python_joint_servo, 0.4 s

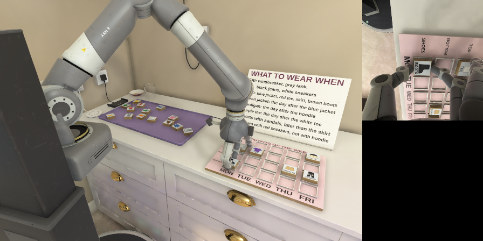R joints 37 43 -37 106 24 50 -91, 285 -484 41, 2 0 -100, 96 -28 2, 41, tips 0 -34 176, 30 116 164, 0 31 178, -30 116 164. Torso joints 733. Base. Camera -382 -500 533, 85 26 -45, 27 -96 -4
arm.servo_j([0.640, 0.743, -0.640, 1.856, 0.424, 0.877, -1.592])
arm.gripper.move(0.041)
arm.move_thumb(0.000, -0.034, 0.176)
arm.move_index(0.030, 0.116, 0.164)
arm.move_middle(0.000, 0.031, 0.178)
arm.move_ring(-0.030, 0.116, 0.164)
torso.move(0.733)
base.move(0.000, 0.000, 0.000)

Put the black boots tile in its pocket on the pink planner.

arm.servo_j([0.640, 0.743, -0.638, 1.859, 0.427, 0.873, -1.592])
arm.gripper.move(0.040)
